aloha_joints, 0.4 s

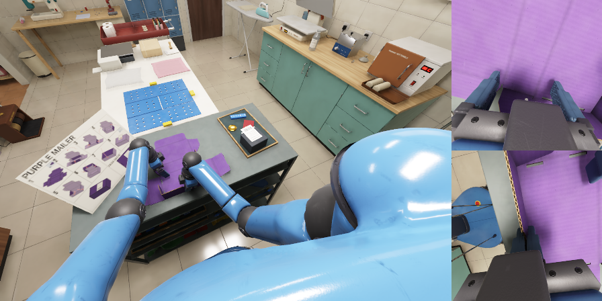R joints -20 14 88 14 -95 -67, 497 -5 35, 2 26 -97, 100 -2 2, 7. L joints -10 42 43 9 -81 -75, 665 81 33, 5 -17 -98, -99 -12 -3, 94. Torso joints 760. Base. Camera 97 -31 817, 54 -25 -80, -42 -91 0
[-0.168, 0.726, 0.758, 0.159, -1.405, -1.306, 1.00, -0.354, 0.240, 1.541, 0.241, -1.666, -1.164, 0.08, 0.760, 0.000, 0.000, 0.000]

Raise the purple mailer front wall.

[-0.153, 0.812, 0.591, 0.056, -1.400, -1.450, 1.00, -0.354, 0.241, 1.523, 0.245, -1.664, -1.158, 0.00, 0.760, 0.000, 0.000, 0.000]
